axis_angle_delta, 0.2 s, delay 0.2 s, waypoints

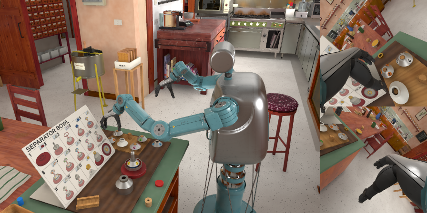R 486 -220 1011, 0 0 -100, 100 0 0, 96, tips 15 -12 123, 21 106 124, 4 106 125. L 701 146 938, -1 0 -100, -100 3 1, 73, tips 15 -3 125, 22 -91 126, 4 -91 126. Base. Camera 54 1303 1697, 26 -86 -44, -96 -29 -1

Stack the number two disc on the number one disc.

right rotation: 0.93 0.27 0.26 0.1
left position: 2.7 -0.9 -4.1; rotation: 0.00 -0.05 1.00 11.4; gripper: 7.3; thumb: 0.0 0.0 0.0; index: 0.0 0.0 0.0; middle: 0.0 0.0 0.0
base: 0.0 0.1 0.0
